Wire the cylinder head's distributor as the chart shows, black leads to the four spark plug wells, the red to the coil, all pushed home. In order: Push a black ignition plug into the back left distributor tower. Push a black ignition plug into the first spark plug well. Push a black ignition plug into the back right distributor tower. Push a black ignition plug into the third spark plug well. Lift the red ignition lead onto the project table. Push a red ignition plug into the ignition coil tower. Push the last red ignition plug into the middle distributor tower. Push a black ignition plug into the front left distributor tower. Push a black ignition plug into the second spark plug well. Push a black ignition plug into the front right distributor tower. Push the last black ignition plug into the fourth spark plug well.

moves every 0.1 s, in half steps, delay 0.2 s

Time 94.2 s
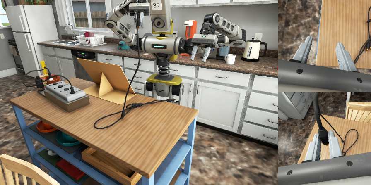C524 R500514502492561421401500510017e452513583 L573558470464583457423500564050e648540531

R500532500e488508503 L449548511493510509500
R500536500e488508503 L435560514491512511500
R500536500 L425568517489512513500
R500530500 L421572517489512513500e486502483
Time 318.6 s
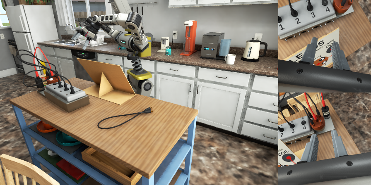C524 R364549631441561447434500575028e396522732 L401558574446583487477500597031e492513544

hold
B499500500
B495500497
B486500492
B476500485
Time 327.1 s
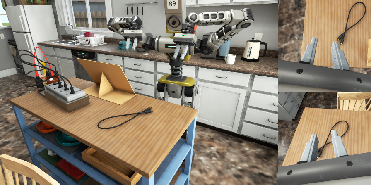C524 R488549508484561423402500521028e453521607 L551558484464583458424500565031e643513514

hold
R502506498504504498500
R505512492507508493500
R511522485513512489500
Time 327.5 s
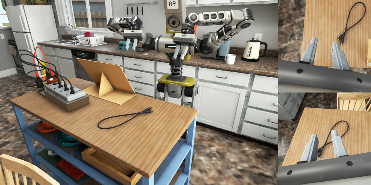C524 R488549507484561423402500521028e453521607 L551558484464583458424500565031e643513514

R515532483517518484500
R518546478522522480500
R520560474526526478500
R522570474526528476500
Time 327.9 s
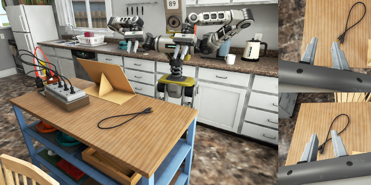C524 R490553505482569430405505530028e456519601 L551558484464583458424500565031e643513514

R524578474526528476500e528506431
R524584474528528475500
R524586474528526477500
R524588474526526478500
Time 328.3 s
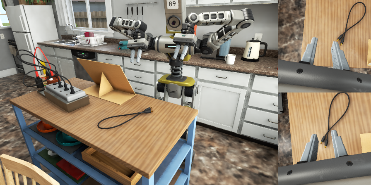C524 R494568499483584449414513550028e461519586 L551558483464583458424500565031e643513514

R524588474526528476500
R526588476526528476500
R526586476526528476500
R526584476526526476500
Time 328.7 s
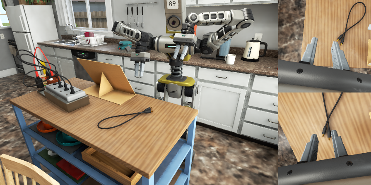C524 R500587494491595470429515569028e467527571 L551558484464583458424500565031e643513514

R526584476526526476500
R522586480526526478500
R519584484524526480500
R513574493520522482500
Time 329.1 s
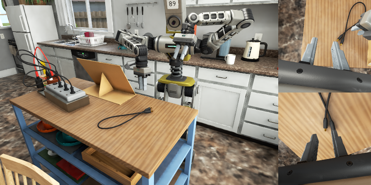C524 R505605489505599491447510584028e474540559 L551558484464583458424500565031e643513514

R508562497515516485500
R504544500511512489500
R502528500507508493500
R502514500
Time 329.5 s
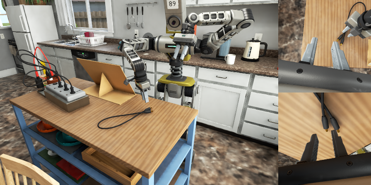C524 R508621487518598505463502593028e480554552 L551558483464583458424500565031e643513514

hold
hold
hold
R508508501
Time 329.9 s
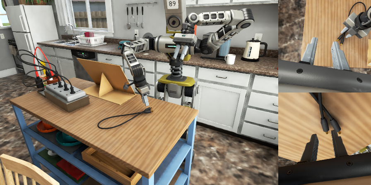C524 R509625487521597508466500594028e481557551 L551558484464583458424500565031e643513514

R520520502
R535532505
R543540506
R541542506
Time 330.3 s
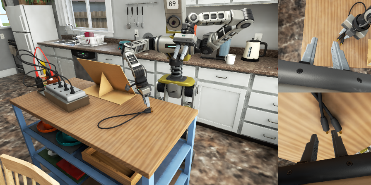C524 R512628487521597508466500594028e482558551 L551558484464583458424500565031e643513514

R531538505
R516534503
R506528499
R500522500
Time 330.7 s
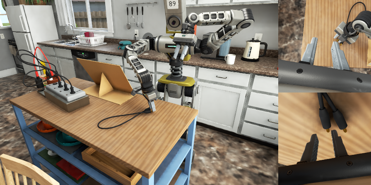C524 R519636488521597508466500594028e485562549 L551558484464583458424500565031e643513514

R500516502
R499510506
R495504510
R486500505
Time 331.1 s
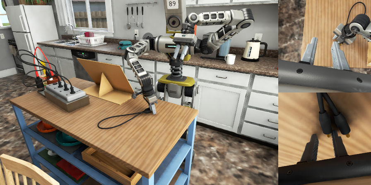C524 R520641489521597508466500594028e486565549 L551558484464583458424500565031e643513514

R480498496
R479500492
R479500492
R479500494
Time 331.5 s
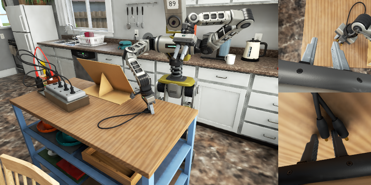C524 R516641489521597508466500594028e484565550 L551558484464583458424500565031e643513514

R481500494500500500494
R488500499
R496500504
hold
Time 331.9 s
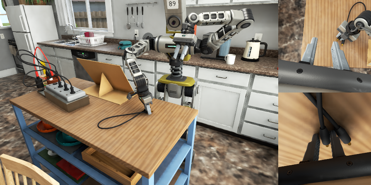C524 R512641487521597508466500594022e484566550 L551558484464583458424500565031e643513514

hold
R498500500
R498500500500500500477
hold
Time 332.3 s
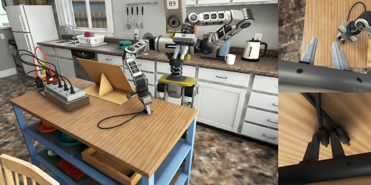C524 R512641488521597508466500594022e483565550 L551558484464583458424500565031e643513514

hold
hold
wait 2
R500486500498498500500
R500472502496494502500
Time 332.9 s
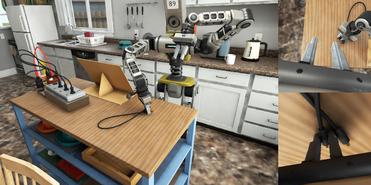C524 R512641488521597508466500594017e483565551 L551558484464583458424500565031e643513514

R498450504491490507500
R497432506487488511500e475432514
R495414510481482516500e468418525
R495408516478478518500
